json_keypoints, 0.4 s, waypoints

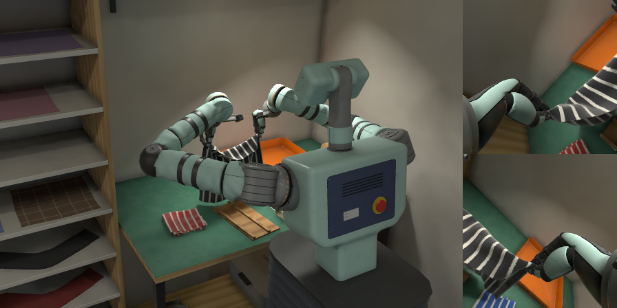R 555 -55 260, 8 1 -100, 100 -1 8, 0, tips 12 27 104, 17 37 104, 4 39 104. L 555 148 263, 7 0 -100, -100 1 -7, 0, tips 12 -28 104, 17 -39 104, 3 -43 103. Base. Camera -886 870 1013, 78 -44 -44, -48 -87 2
{"right": {"points": [544.9, -55.4, 379.2, 544.6, -54.4, 258.8, 564.5, -54.6, 260.4], "thumb": [12.0, 26.5, 104.2], "index": [16.6, 37.4, 103.8], "middle": [3.5, 39.0, 104.3]}, "left": {"points": [546.5, 148.3, 382.9, 545.3, 148.4, 262.5, 565.7, 148.2, 264.0], "thumb": [11.8, -27.7, 103.9], "index": [17.0, -38.7, 104.3], "middle": [3.5, -42.8, 103.0]}, "base": [0.0, 0.0, 0.000]}

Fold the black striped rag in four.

{"right": {"points": [536.3, -55.2, 391.5, 536.9, -54.2, 271.0, 556.8, -54.4, 272.8], "thumb": [14.5, 43.8, 98.3], "index": [16.3, 28.3, 99.6], "middle": [3.9, 35.9, 102.4]}, "left": {"points": [537.4, 148.1, 395.8, 537.3, 148.3, 275.4, 557.2, 148.1, 277.1], "thumb": [14.2, -42.2, 99.0], "index": [15.9, -28.2, 99.3], "middle": [3.5, -42.8, 102.4]}}
